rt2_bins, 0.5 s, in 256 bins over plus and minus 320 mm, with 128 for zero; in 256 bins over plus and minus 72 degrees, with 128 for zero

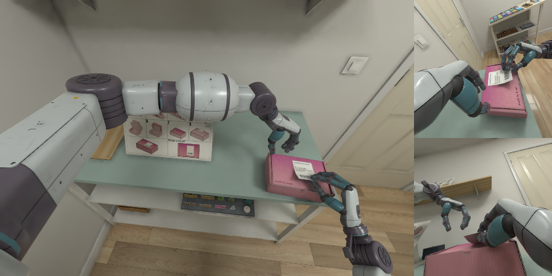R 540 -363 901, 75 62 -22, 52 -35 78, 0, tips 22 49 153, 31 64 154, 5 69 154. L 635 -234 955, -13 -5 -99, -33 94 0, 37, tips 22 -29 153, 30 -87 154, 6 -87 154. Base. Head 6 47. Camera 172 7 1484, 68 7 -73, 10 -99 0

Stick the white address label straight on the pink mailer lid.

0 128 128 128 128 128 127 255 128 128 128 128 128 128 128 128 128 128 125 127 128 127 125 175 128 128 128 128 128 128 128 128 128 128 128 128 128 128
